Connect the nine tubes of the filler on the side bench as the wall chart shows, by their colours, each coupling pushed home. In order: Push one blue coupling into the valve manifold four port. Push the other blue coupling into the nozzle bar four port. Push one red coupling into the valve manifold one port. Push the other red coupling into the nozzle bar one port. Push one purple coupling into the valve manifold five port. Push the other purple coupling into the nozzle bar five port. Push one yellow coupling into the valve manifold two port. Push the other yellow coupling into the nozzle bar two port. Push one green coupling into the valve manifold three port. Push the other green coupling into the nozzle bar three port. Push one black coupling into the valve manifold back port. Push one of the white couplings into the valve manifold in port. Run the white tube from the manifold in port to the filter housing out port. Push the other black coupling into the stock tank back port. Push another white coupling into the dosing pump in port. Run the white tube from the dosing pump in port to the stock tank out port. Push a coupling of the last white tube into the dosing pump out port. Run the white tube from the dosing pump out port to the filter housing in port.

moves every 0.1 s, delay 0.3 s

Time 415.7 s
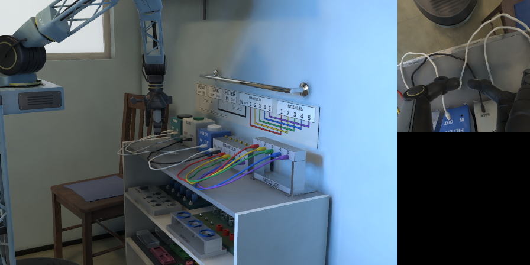C513 R455604710500600502488498599014t500480658i530625657m500518660r470622659e444454627

R500504503e498494517
Re499498503
hold
hold
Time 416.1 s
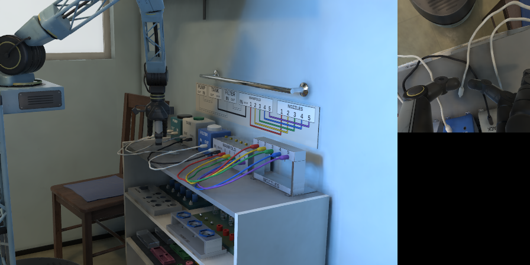C513 R456613711500600501490498599014t500480658i530625657m500518660r470622659e445451642

R507504501499500505500
R516507502499500511500
R519512503499501513500
R516515503499501510500
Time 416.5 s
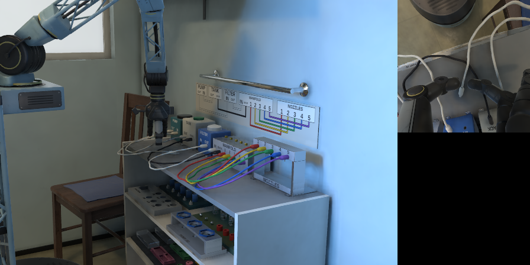C513 R457613711499600501490499599014t500480658i530625657m500518660r470622659e445450643

R510516503
R506514502500500501500r500504496
R503510500r500505495
R502508500r500505495
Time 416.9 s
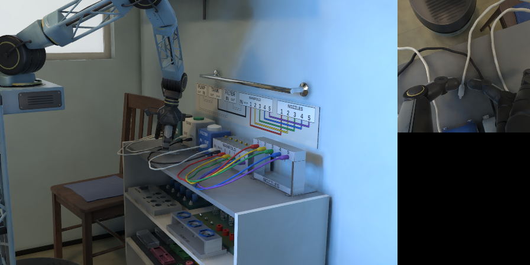C513 R464619712483599500491498600014t500480658i530625657m500518660r470622659e452465635

R501506500r500503496
hold
Rr500502497
Rt500501500m500499500r500501498
